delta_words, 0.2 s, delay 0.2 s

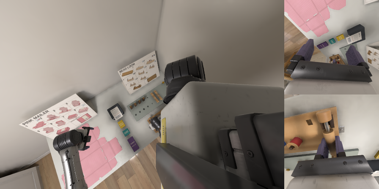R 110 901 56, 0 100 0, -82 0 -58, 22. L -337 647 -37, 0 100 0, 7 0 100, 94. Base. Head -86 69. Camera 975, 0 93 36, 100 0 0

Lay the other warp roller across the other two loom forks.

R down 11 close 22 L right 0
